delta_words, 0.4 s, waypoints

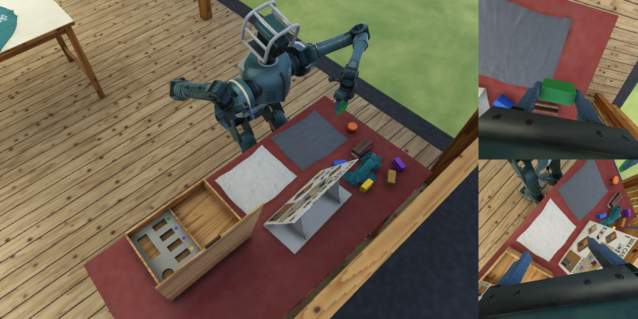R -38 1085 940, 34 93 10, 93 -35 11, 110. L 481 1311 1230, 0 100 0, 77 0 64, 63. Base. Camera 1485, -3 82 57, 100 3 0

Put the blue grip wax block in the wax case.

R left 4 down 60 away 3 tipaway 12 cw 5 tipright 8 L right 0 tipaway 0 close 4 B500500500
